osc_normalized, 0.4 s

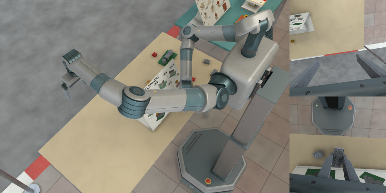R 311 73 57, 1 0 -100, 9 100 0, 31. L 645 568 575, 21 0 -98, 0 100 0, 128. Base. Camera -126 924 1658, 37 -40 -84, -78 -63 -4

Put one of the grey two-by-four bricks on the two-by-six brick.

[0.069, -0.649, 0.067, -0.007, 0.006, -0.370, 0.67, 0.001, -0.004, 0.001, 0.000, 0.000, 0.000, -1.00, 0.000, 0.000, 0.000]
